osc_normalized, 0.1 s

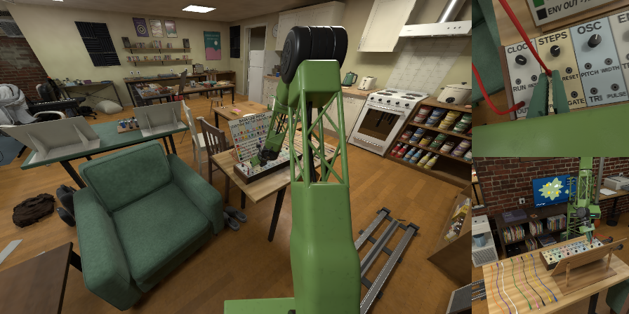R 830 54 869, 50 29 -81, 50 -86 0, 9. Base. Head -2 35. Camera 27 192 1493, 82 -3 -57, -3 -100 0

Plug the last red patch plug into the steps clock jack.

[0.000, 0.000, -0.005, 0.000, 0.000, 0.000, 1.00, 0.000, 0.000, 0.000, 0.000, 0.000]
